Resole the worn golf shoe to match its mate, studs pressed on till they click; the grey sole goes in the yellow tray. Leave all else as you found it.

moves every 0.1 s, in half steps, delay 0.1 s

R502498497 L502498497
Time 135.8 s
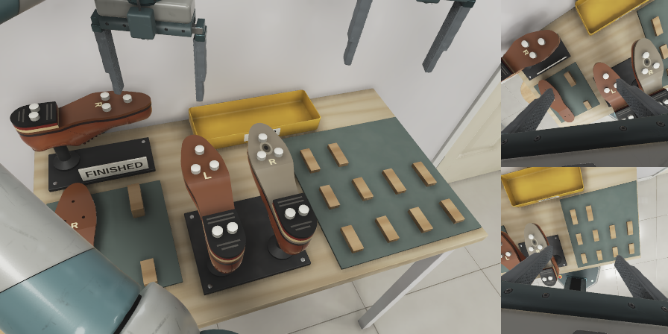C551 R566595386500600500600500495128e636543340 L468610376500600500600500496128e417558310

B500498506
B501491521
B501484539
L504496498 B502479551
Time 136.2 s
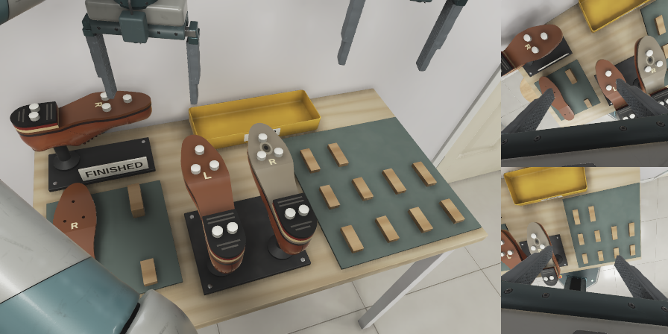C551 R560595386500600500600500502128e634543345 L463610371500600500600500502128e417558301

B502479552
B502482543
B501489527
hold
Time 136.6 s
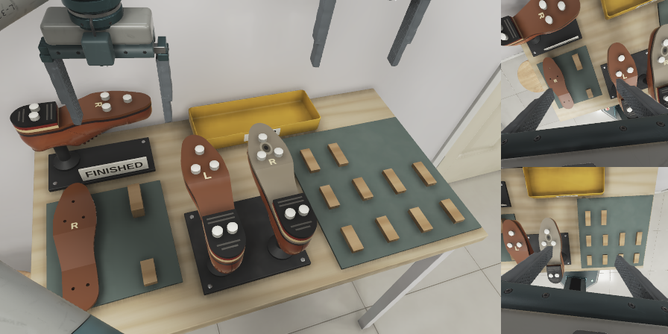C551 R550595386500600500599500514128e627543354 L456610358500600500599500515128e418558284

hold
hold
hold
hold
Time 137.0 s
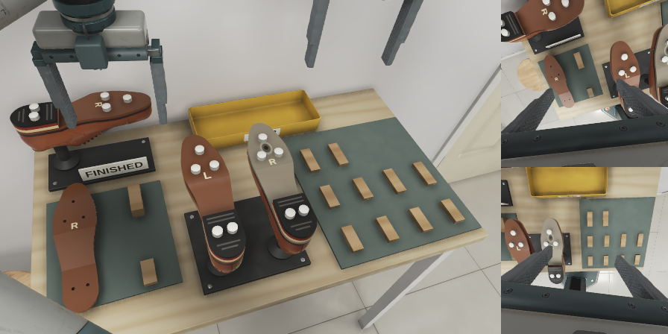C551 R549595386500600500599500514128e627543354 L455610358500600500599500515128e417558283

hold
hold
hold
hold
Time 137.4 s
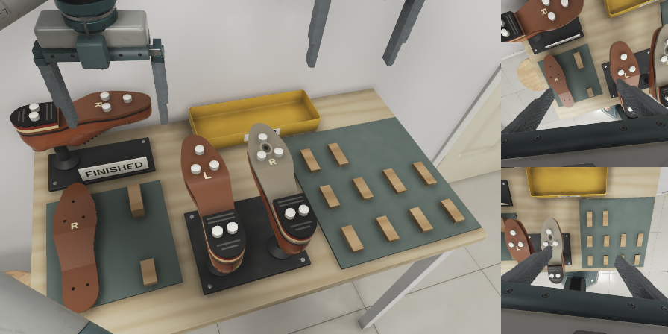C551 R549595386500600500599500514128e627543354 L455610358500600500599500515128e417558283

R499508487500510500500 L508506474500498500500
R496518473500520500500 L513514448500494500500
R491528460500532500500 L519524419500490500500
R488534451500540500460 L522530399500488500460e468530440
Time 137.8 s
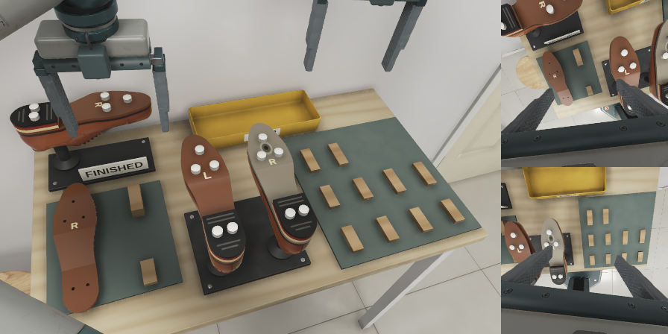C551 R548598383500600500600500504128e627542354 L457612351500600500598500518128e415560279

R485538447500544500460 L526534387500486500460e467534434
R487540445500544500460 L527536385498486499473e468538433
R487540445499546502460 L526536387498486499500e470542437
R487542445499546502460 L526534394498486499500e474542442
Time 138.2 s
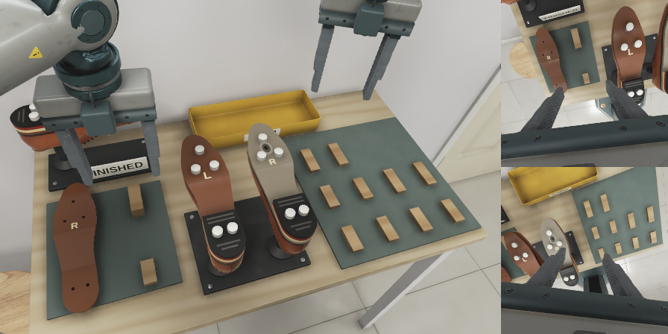C551 R546604375501600500598499481062e628540353 L460618334500600501597500525083e410565270

R485540444499546502482 L522528411498488499500
R485540444500546500500 L517520432498492499500
R484540446500546500500e481480485 L511510459
R484542446500546500500 L506504480
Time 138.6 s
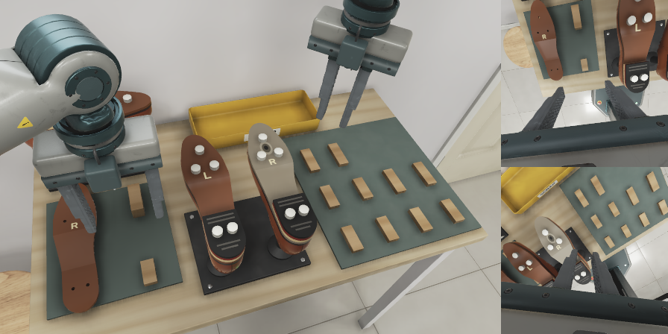C551 R543611365500600500589500455030e627538351 L463623320500600501595500531083e406572260

R485542447500546500500
R485542447501546503500
R485540447501544503500
R485540444499544502500
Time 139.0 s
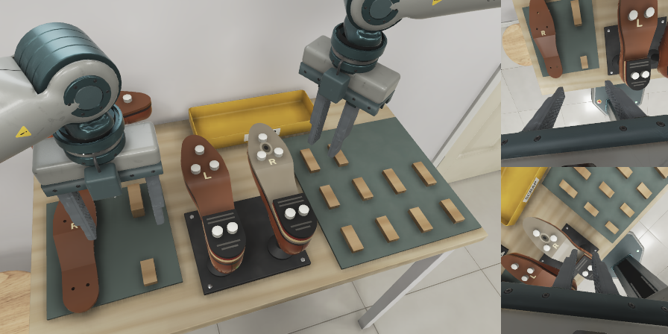C551 R539619356500600500573500432030e623534347 L464623319500600500595500531083e406573259

R485540444500546500500e462478477
R485540444500546500500e460478473
R485540447500544500500e459478472
R486538449499542502500
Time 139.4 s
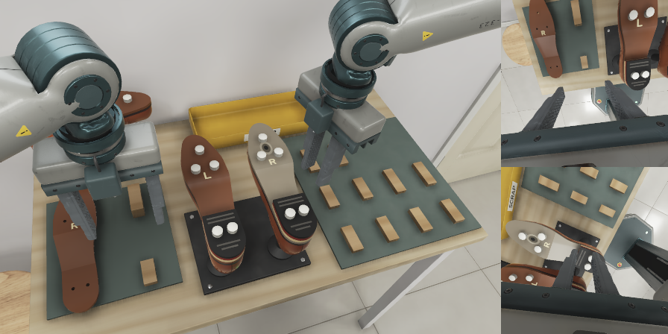C551 R536626347500600500552500414030e617530343 L464624319500600500595500531083e406573259

R489530459499536502500
R494524467499528502500
R496512481500516500500
R501506488
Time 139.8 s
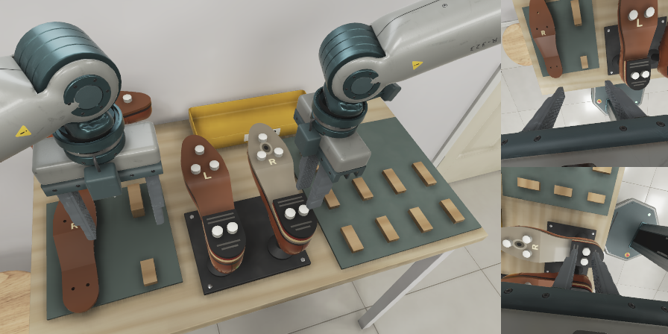C551 R534632340500600500532500405030e611527339 L464623319500600500595500531083e406573259

R501500496
hold
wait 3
R502496497 L505496496
R503496495
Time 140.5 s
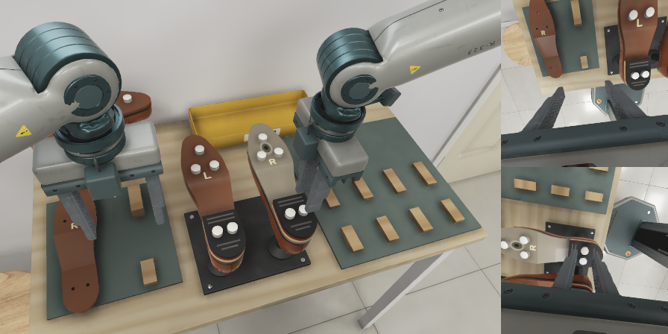C551 R534632339500600500532500405030e610527339 L464623319500600500595500531083e406573259

hold
hold
L502498497500498500500
hold
R503502499
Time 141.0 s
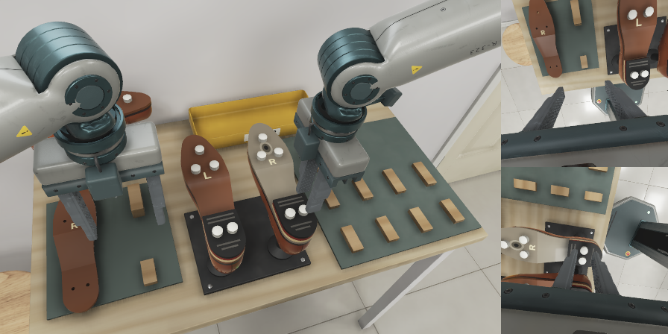C551 R534632339500600500532500405030e611527338 L464623319500600500595500531083e406573259

R503518499
R503536499
R503548499
R501546498
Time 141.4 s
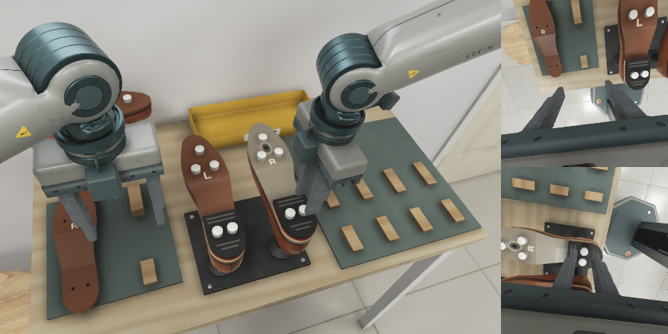C551 R534636339500600500532500405030e609529340 L464623318500600500595500532083e406573259

R502532497
hold
hold
hold
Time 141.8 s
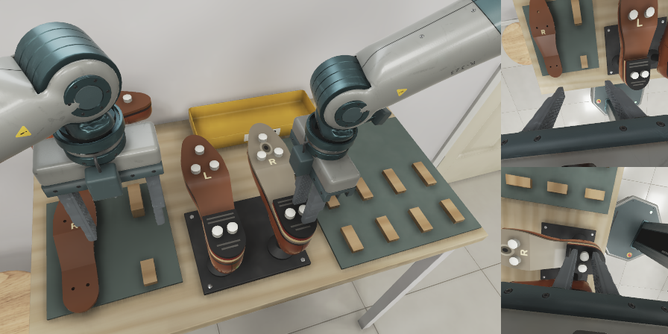C551 R534641339500600500532500405030e607530341 L464623318500600500595500532083e406573259

R503498499500500500470
hold
hold
hold
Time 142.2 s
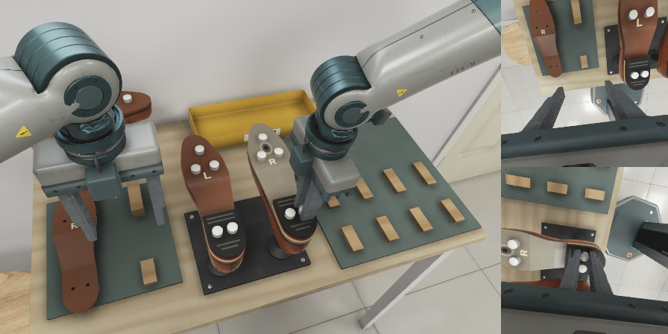C551 R534641339500600500532500405017e607530341 L464623318500600500595500532083e406573259

R502496497
R502480497e503490492
R504462498
R508446498
R518452502
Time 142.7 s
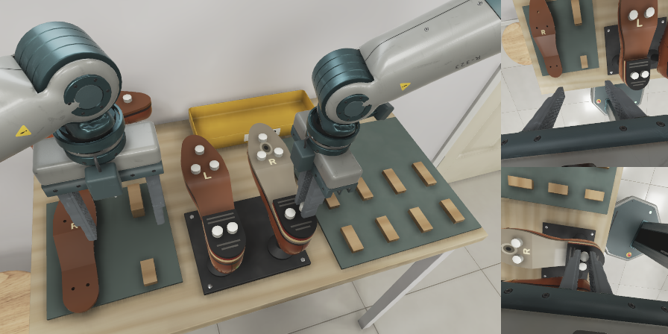C551 R534638339500600500532500405017e608529340 L464623318500600500595500532083e406573259

R545468511 L503498499
R573486520
R602506528e591500508
R615524530e599506511
